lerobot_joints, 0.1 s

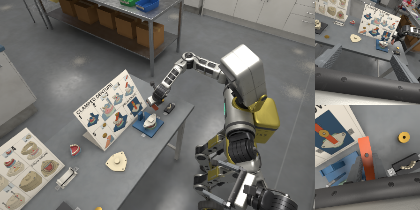R joints 90 30 -95 97 -114 93 110, 512 -155 95, 31 -28 -91, -67 -74 0, 23. L joints 135 130 -58 127 -45 93 -2, 180 384 388, 83 -42 -37, -42 -90 10, 110. Torso joints 421. Base. Camera 326 665 1087, 12 -63 -77, -98 -17 -1
{"right_j1.pos": 90.0, "right_j2.pos": 30.1, "right_j3.pos": -95.5, "right_j4.pos": 97.3, "right_j5.pos": -113.9, "right_j6.pos": 92.8, "right_j7.pos": 109.7, "right_grip.pos": 21, "left_j1.pos": 135.4, "left_j2.pos": 130.5, "left_j3.pos": -58.4, "left_j4.pos": 127.5, "left_j5.pos": -45.0, "left_j6.pos": 93.3, "left_j7.pos": -1.5, "left_grip.pos": 100, "t1.pos": 421.0, "forward.pos": 0.0, "left.pos": 0.0, "turn_left.pos": 0.0}

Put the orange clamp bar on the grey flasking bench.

{"right_j1.pos": 86.4, "right_j2.pos": 33.6, "right_j3.pos": -97.1, "right_j4.pos": 95.9, "right_j5.pos": -116.5, "right_j6.pos": 91.2, "right_j7.pos": 114.2, "right_grip.pos": 0, "left_j1.pos": 135.6, "left_j2.pos": 131.1, "left_j3.pos": -58.9, "left_j4.pos": 127.8, "left_j5.pos": -45.1, "left_j6.pos": 93.3, "left_j7.pos": -2.0, "left_grip.pos": 100, "t1.pos": 423.7, "forward.pos": 0.0, "left.pos": 0.0, "turn_left.pos": 0.0}
